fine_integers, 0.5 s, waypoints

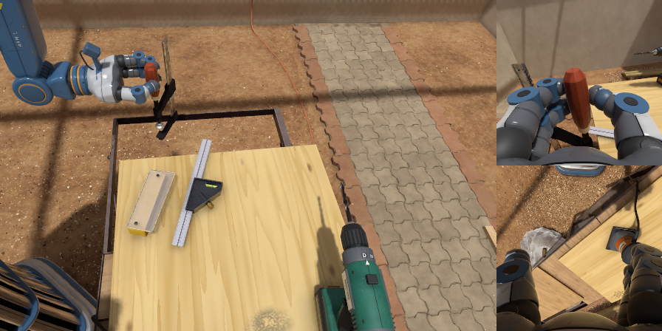R 530 20 1134, 0 0 -100, 0 100 0, 115, tips 0 -72 116, 15 70 117, -15 70 117. L 224 601 1059, 74 68 2, 68 -73 -7, 19, tips 0 20 115, 13 -22 117, -17 -19 117. Camera 675 252 1528, -28 51 -81, 81 58 8
52969,1971,113353,6,-31408,10,11460,0,-7163,11576,1528,7044,11744,-1528,7044,11743,22357,60053,105851,-17720,-6222,-17579,1858,0,2045,11467,1314,-2207,11724,-1742,-1939,11662

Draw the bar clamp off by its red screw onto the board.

52978,1971,113346,7,-31413,2,11460,0,-7162,11576,1528,7043,11744,-1528,7043,11744,22666,60205,106548,-17785,-6037,-17632,406,0,131,10259,1679,-222,10533,-1287,-333,10757
